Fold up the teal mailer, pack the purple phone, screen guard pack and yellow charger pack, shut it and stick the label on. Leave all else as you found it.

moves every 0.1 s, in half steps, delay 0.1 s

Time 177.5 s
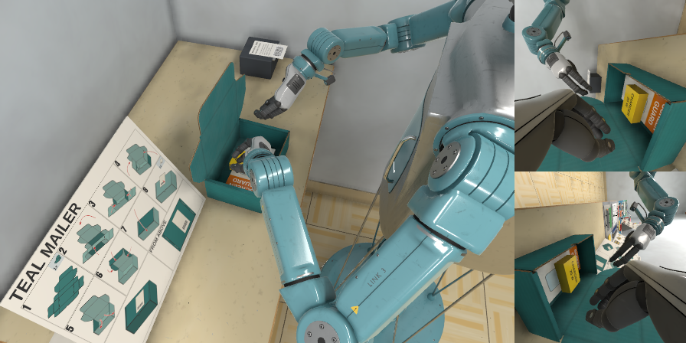C552 R501675437433572516471494405007t516535625i521556626m504558626e599651487 L485674395438572532460506408008t515466624i521444626m504442626e525654292

Rt500505500m500494500 Lt500495500m500506500
Rt500505500 Lt500495500i500502499
Rt500506498i499496499m500497499 Lt500495500
R504506504503500513500t502519493i498488495m501494497 L501506494504500511500t500495498i500504498m500502499
R513514509511500532500t502520492i498486494m501494496 L504514484511500532500t502483493i499512495m500506497
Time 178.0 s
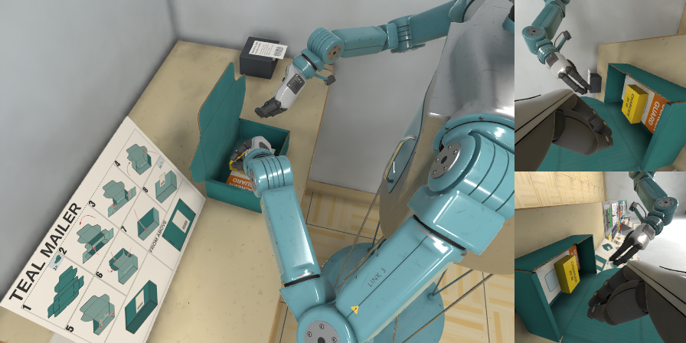C552 R501674437433572516471494405000t515541625i521551626m504550626e599651487 L485675395439572532460507408000t515460625i521449626m504449626e525654292

R513508511514498534500t501512495i500491496m500497498 L502508483512500535500t501490496i499508497m500504498
R496488509507498517500t501504498i501496498m499500500 L491488496t500498499i500503499m500501500
R488490505505500516500t501501499i502498499m499501500 L487488503506500514500
R503512499512502535500 L503512499513500533500
R522528491516500548500 L521530493518500549500t501498499i500502499
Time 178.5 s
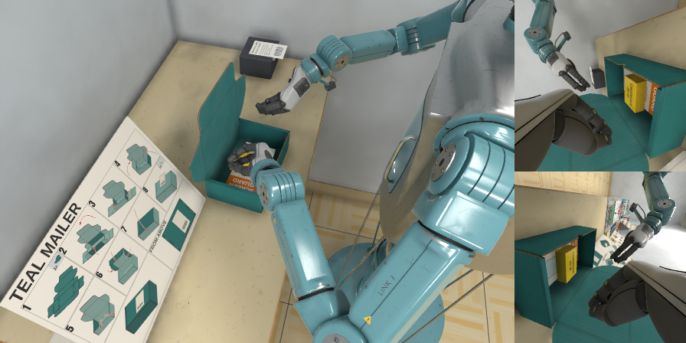C552 R500674439419555520472495404000t515542624i521551625m504549625e607653487 L483674393425556537459505409000t515459624i521449625m504451625e531655287

R528532489518500549500m501499500 L529534492517500551500
R521536493516500544500 L521536493515500546500
R517540493516500539500 L517538493513500540500
R514530494512500530500 L514530494510500530500
hold
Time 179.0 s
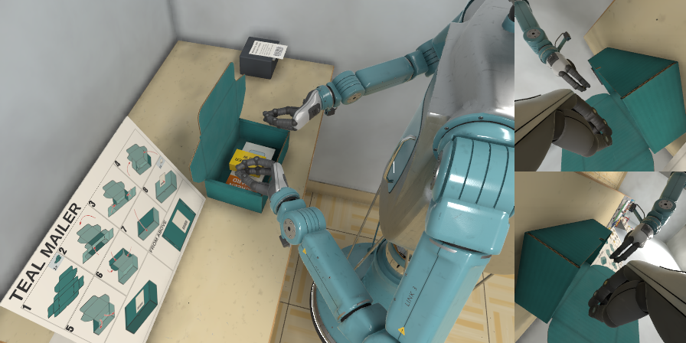C552 R505681438405515526474499403000t515541624i522551625m504549625e623663476 L488681391411515542457501410000t515459624i522449625m504451625e552663286

R502504501 L502504501
hold
L500500500500500500500i499503499
Lt500497499
hold
hold
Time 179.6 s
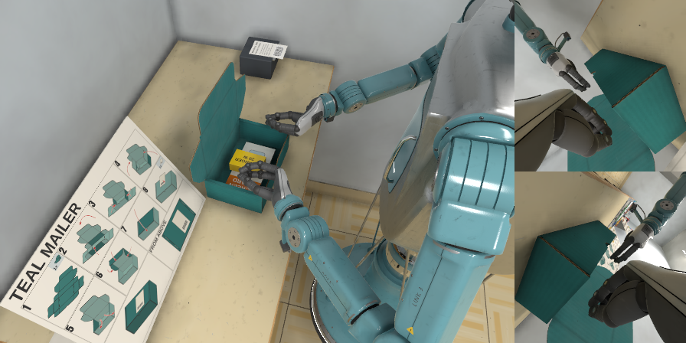C552 R506683437404509526474499403000t515541624i522551625m505549625e625664473 L489682391410509543457500410000t515459624i521449625m504451625e556664287

hold
L501500498
hold
Rt500503499 L498500499
hold
L500500500
R496496500502502496500m499500500 L502496501497500496500t501498499i500502499
R482482504507504477500t500497500i500503501m500506501 L508474506484496483500t500503500i500497500m500494500
